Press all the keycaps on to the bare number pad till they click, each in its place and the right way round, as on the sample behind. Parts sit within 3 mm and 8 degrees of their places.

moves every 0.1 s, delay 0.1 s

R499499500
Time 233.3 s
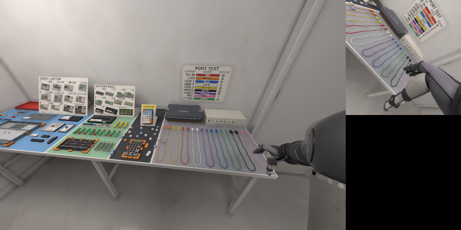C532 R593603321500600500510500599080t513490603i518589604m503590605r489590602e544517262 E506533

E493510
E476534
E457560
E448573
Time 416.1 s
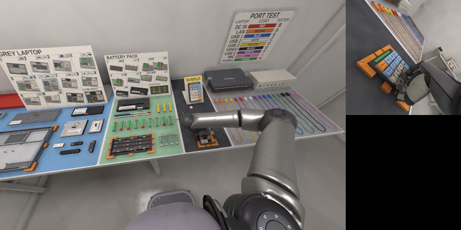C552 R540644326501600500599500510006t514524591i515550592m506537556r492535550e577569297 E492552

hold
hold
R499500500t500503498i500497499r500500499
R499499500500500501500t500501500i500499500r500500499
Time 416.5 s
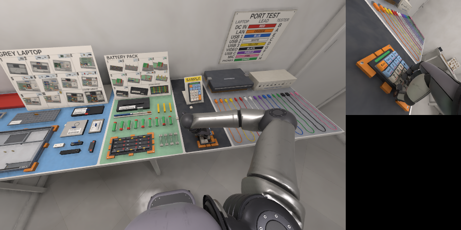C552 R540645326501600500599499510006t514524591i515550592m506537556r492535550e577569297 E492552

R500496500499500505500t500499500i500501500r500500501
R500493499499500509500t500498500i500502500r500500501
R494492496499500511500t500496501i500504500
R488493493499500511500t500495500i500506500
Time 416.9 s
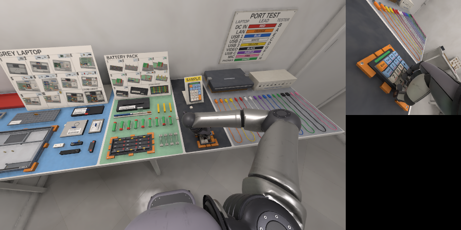C552 R540644326495600499599505510008t514523591i515551592m506537556r492535550e580568295 E492552

R489496494499500508500t500498499i499506499m500500503r500499502
R494498497t500500499i499504500m500500505r500499503
Rt500502499i499502500m500500505r500499504
hold
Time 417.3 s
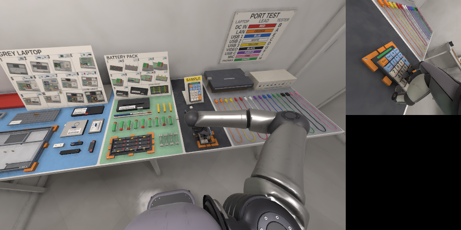C552 R537642325485599498598515510014t514520591i515557591m506536558r492534552e582567293 E492552

Rm500500502
R498500499
R495500500
R492501502
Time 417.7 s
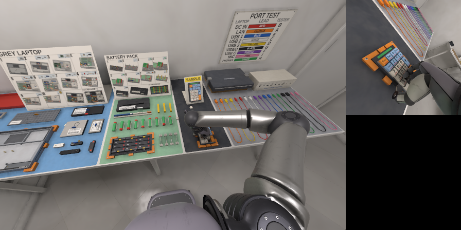C552 R536642324485599498598516510013t514521590i514558592m506536562r492534555e582567293 E492552

R493502502
R496503501501500500500
R499504500
R499505499
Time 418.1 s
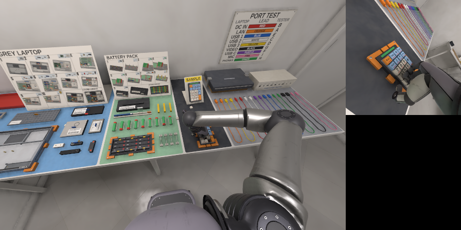C552 R534643325485599498598515510013t514521590i514558592m506536562r492534555e580568294 E492552

R499506499
R499508499
R499510500
R498512500
